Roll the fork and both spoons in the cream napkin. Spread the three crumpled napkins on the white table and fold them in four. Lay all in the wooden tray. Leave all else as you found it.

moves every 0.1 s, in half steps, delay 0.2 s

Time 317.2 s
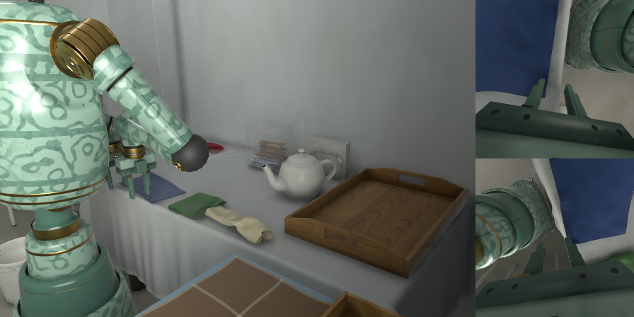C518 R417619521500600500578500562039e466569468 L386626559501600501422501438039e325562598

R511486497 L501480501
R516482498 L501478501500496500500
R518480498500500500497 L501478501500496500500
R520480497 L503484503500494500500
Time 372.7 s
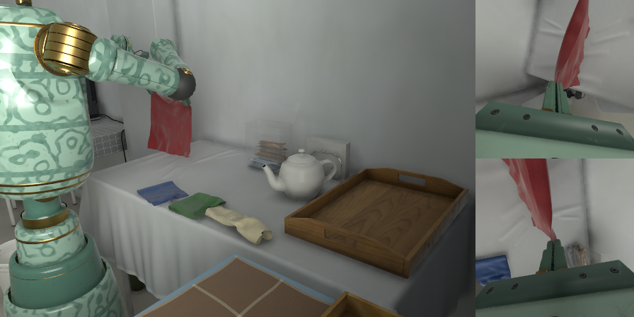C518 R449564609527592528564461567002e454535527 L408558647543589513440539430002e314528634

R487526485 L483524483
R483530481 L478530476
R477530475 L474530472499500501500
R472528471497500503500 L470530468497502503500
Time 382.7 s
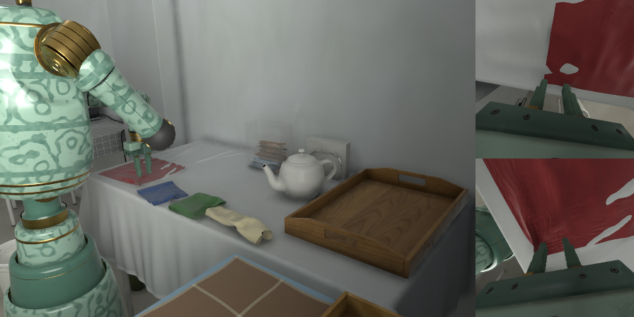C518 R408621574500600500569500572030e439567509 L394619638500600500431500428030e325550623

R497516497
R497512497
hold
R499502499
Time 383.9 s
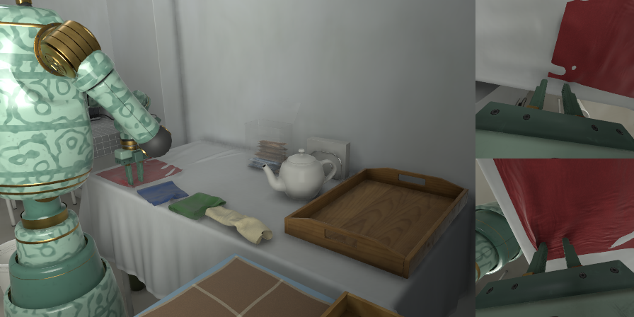C518 R401625567500600500569500572030e437571505 L394619638500600500431500428030e325550623

R480500478
R487500485
hold
R497500497
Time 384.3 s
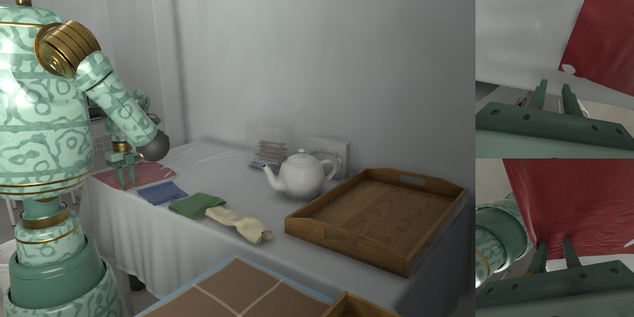C518 R396625561500600500569500572030e436573502 L394619638500600500431500428030e325550623

hold
hold
R496500496
R491500492
R488502486
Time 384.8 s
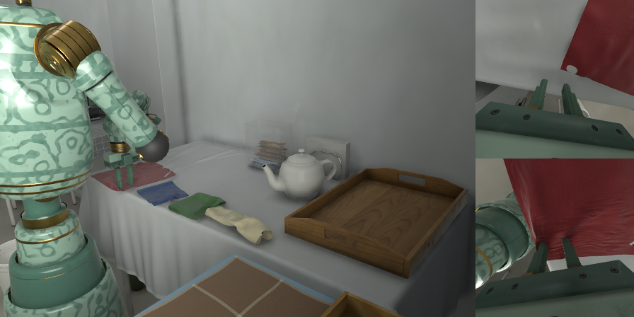C518 R395625560500600500569500572030e436573501 L394619638500600500431500428030e325550623

R487502485
R487502485
R490502487
hold
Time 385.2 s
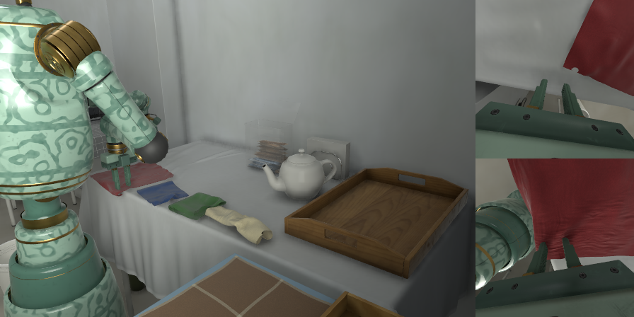C518 R393625558500600500569500572030e435573500 L394619638500600500431500428030e325550623

R497502497
hold
hold
hold
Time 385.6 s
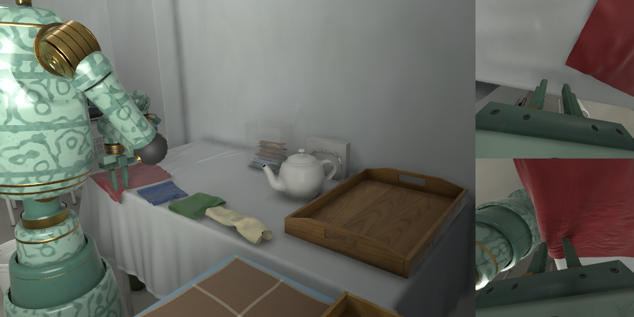C518 R391625557500600500569499572030e435574500 L394619638500600500431500428030e325550623

hold
R499490499
R499480499
R501472501
R504470504
R516472512500502500500
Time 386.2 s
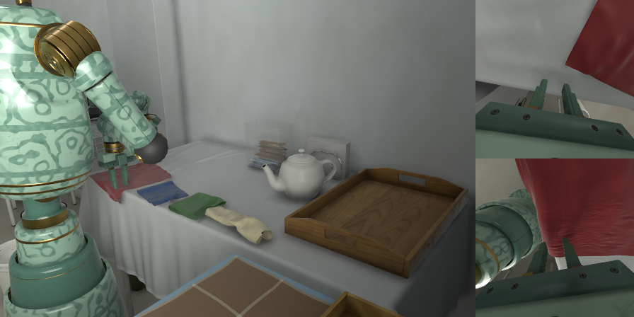C518 R391623557500600500569500572030e435574500 L394619638500600500431500428030e325550623

R529478522500504500500
R546484533500506500500 L500500494
R560486544500508500500 L503500486500504500500
R565490548500510500500e515484517 L504500476500508500500
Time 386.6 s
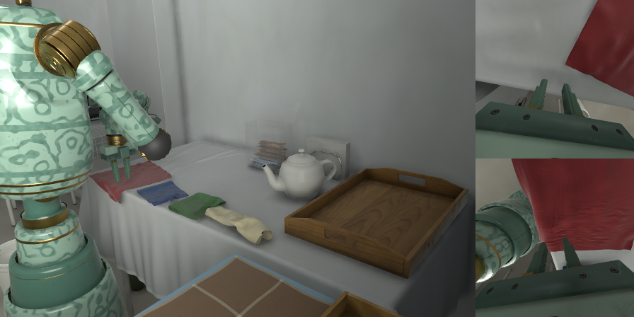C518 R394618559500600500570500571030e438571502 L394619638500600500431500428030e325550623

R566494549500510500500e510486515 L505502469500510500500
R568500548500508500500 L506502462500512500500
R567508545500508500500 L508502457500514500500
R567514542501510499500 L508502460500514500500
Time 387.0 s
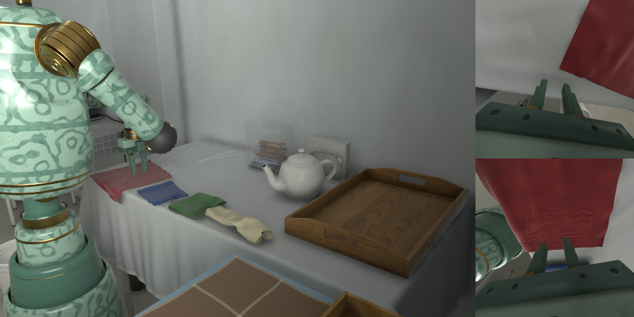C518 R408616569500600500575500566030e441568506 L395620633500600500427500431030e325551623

R565518540501510499500 L506502464500512500500
R552516533501508499500 L502502472500508500500
R536510523503506500500 L502500480500506500500
R517506511 L501500490
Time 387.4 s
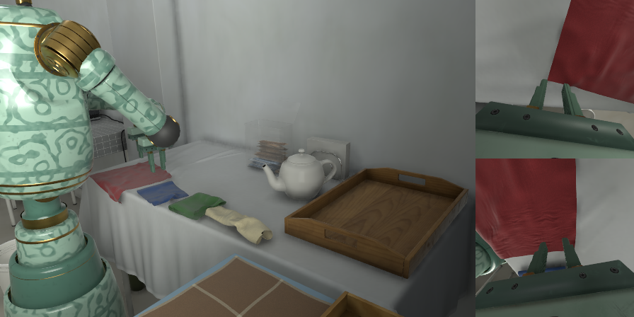C518 R422619578500600499579501561030e443564510 L396620625500600500421500439030e325553621

hold
hold
hold
R500504494 L500504500
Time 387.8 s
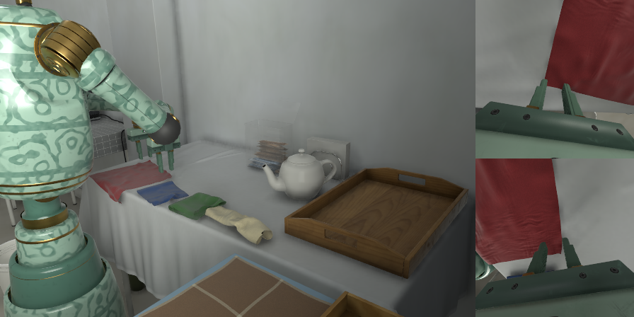C518 R427620582500600500581500559030e443563511 L397620622500600500419500441030e325553621

R501510490 L500510500
R502518483500502500500 L500518497500502500500
R502522480 L501522499
R502520483500502500500 L501520499
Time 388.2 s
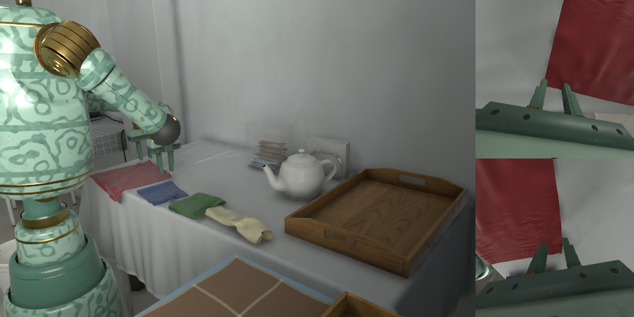C518 R427621581500600500581500559030e443564510 L397622622500600500419500441030e326554621

R503514489 L501514499500502500500
R501506493
hold
R501504501 L499500501
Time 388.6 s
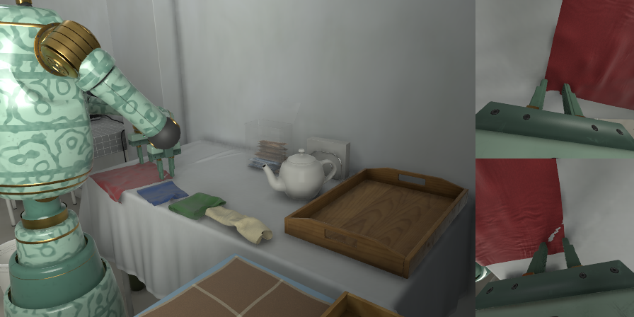C518 R428625578500600500582500558030e443566507 L397626622500600500419500442030e327555619

R502504507500498500500 L500500506500498500500
R505504515500496500500 L500500511500496500500
R508504524500494500500 L500500517500494500500
R512504531500494500500 L499500521500492500500
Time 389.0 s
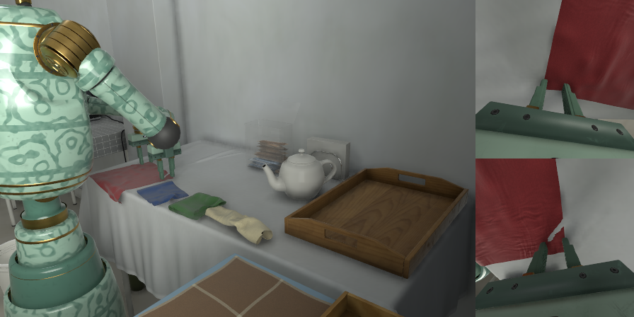C518 R428625578500600500581500558030e443565507 L397626623500600500419500442030e327555619

R513504535500492500500 L499500524500492500500
R515504539500492500500 L499500527501492499500
R516504541500490500500 L501500528501492499500
R515504542500490500500 L499500530501490501500
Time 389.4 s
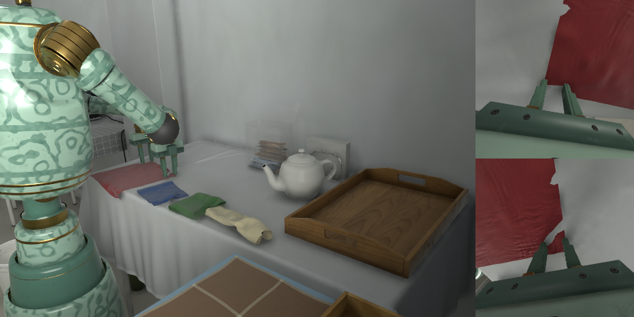C518 R430625584500600500578500562030e442563513 L397626627500600499422500438030e327555620

R515504542501490499500 L501500528500490500500
R516504541501492499500 L499500527500490500500
R515504536500492500500 L499500524500492500500
R512504534500492500500 L500500520500494500500
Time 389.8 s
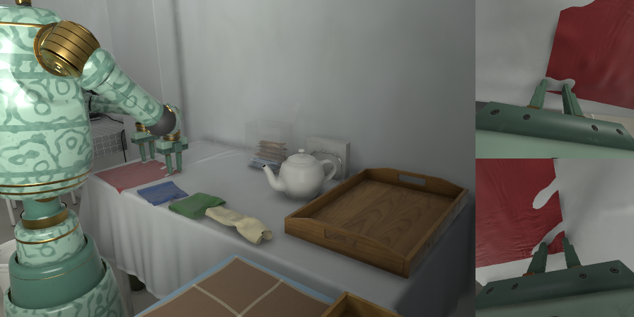C518 R434625592500600500574500567030e438559522 L397626633500600500426500433030e328554620

R509504528500492500500 L502500518500494500500
R508504521 L500500514
R505502513503498500500 L500498508501498499500
R503496506 L500490503
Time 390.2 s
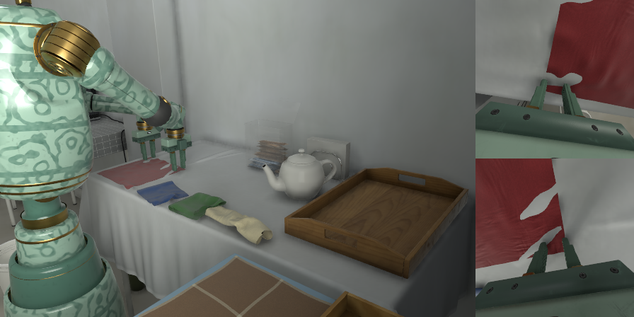C518 R436625600500600499570501571030e434553530 L397626637500600500430500429030e329553620

R501486501 L500482500
R500478500500500500500 L500476500
R500478500 L500478500
R500488500 L499486499
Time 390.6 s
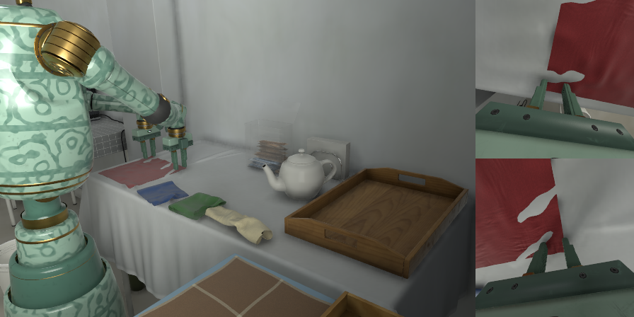C518 R437624601500600500569500572030e434552531 L397624638500600500431500428030e328552621

hold
R499498499
hold
hold
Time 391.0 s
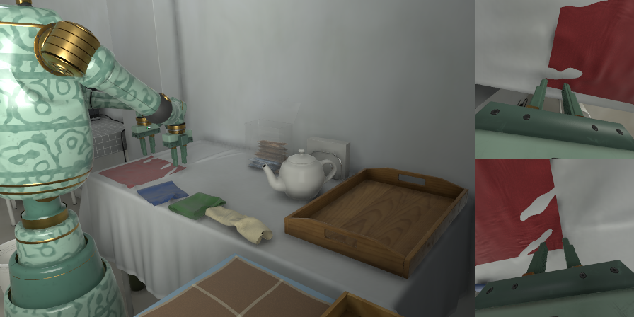C518 R437621601500600500569500572030e435552530 L397621639500600500431500428030e328551622

R500506497 L500504500
R501510496500502500500 L499510501
R501514493500504500500 L497516500
R503518491500504500500 L494518500
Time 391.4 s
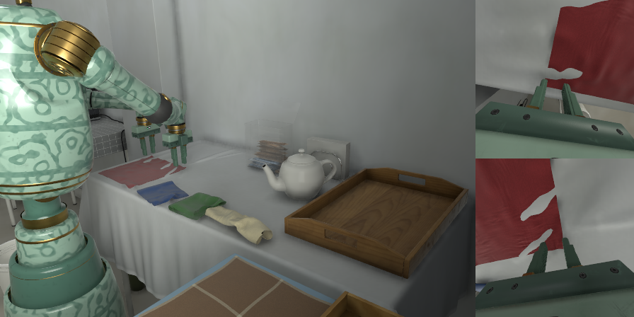C518 R437622601500600500569500572030e435552530 L397622639500600500431500428030e328551622

R501516493 L496516502
R501512496500502500500 L499512501
hold
L499502499
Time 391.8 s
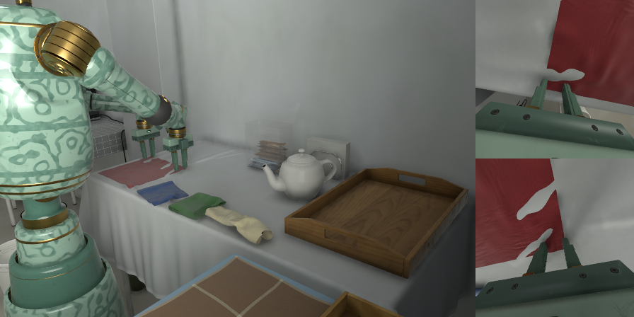C518 R438625600500600500571500571030e435553530 L396625639500600500431500428030e328553621

hold
hold
R500506497500502500496 L500500500500500500497
hold
hold
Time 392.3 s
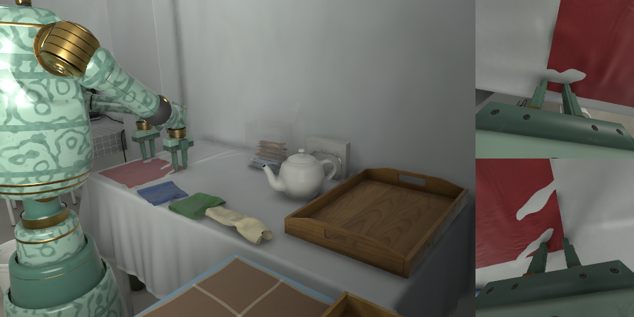C518 R438625600500600500571500570030e435553530 L396626639500600500431500428030e328553621

hold
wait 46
R500506497500500500495 L500500500500500500495
hold
R498506496 L499500499
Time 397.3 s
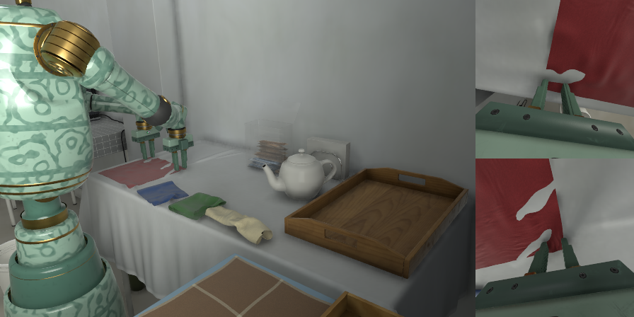C518 R438625600500600500572500570026e435554530 L396626639500600500431500428026e328553621

hold
hold
hold
R500506497499500501496 L500500500500500500496
R498506496
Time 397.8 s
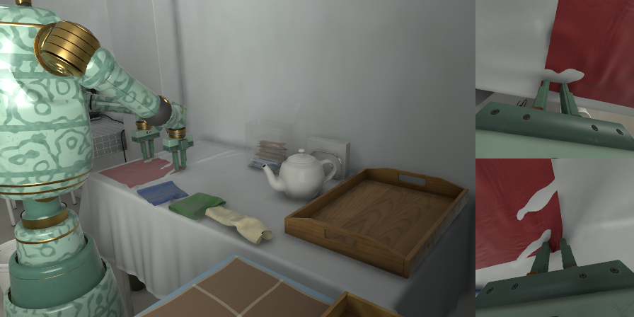C518 R438625600500600500572500570022e435554529 L396626639500600500431500428022e328553621

L499500499
hold
hold
hold
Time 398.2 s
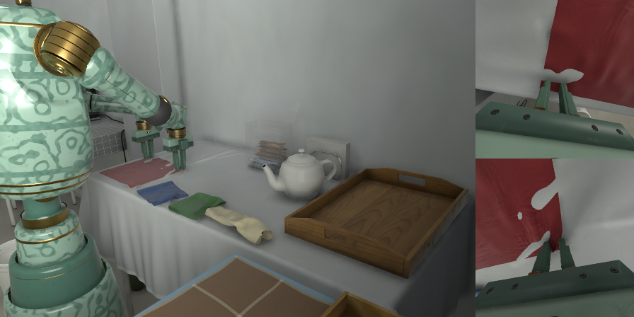C518 R437625600500600500572500570018e435554529 L396626639500600500431500428018e328553621

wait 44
R498506496500500500495 L500500500500500500495
hold
L499500499
R498506496
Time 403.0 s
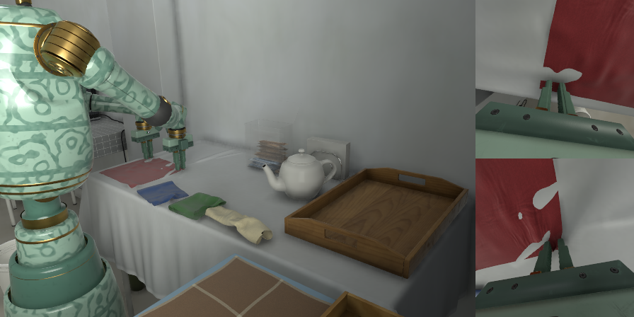C518 R437625600500600501572500570013e435554529 L396626639500600500431500428013e328553621

R498506496500500500496 L499500499500500500497
hold
R498506496 L500500500500500500497
hold
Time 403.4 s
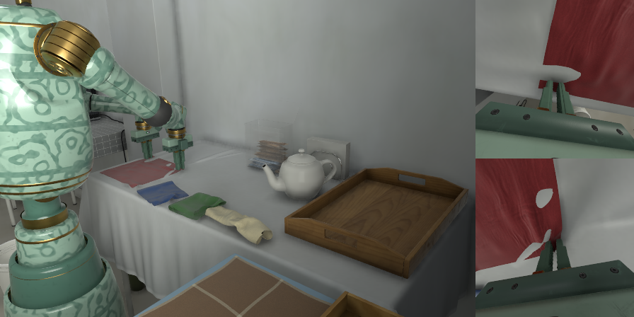C518 R437625599500600501572499570009e435554529 L395626638500600500431500428010e328553621

L500500500500500500506
hold
hold
hold
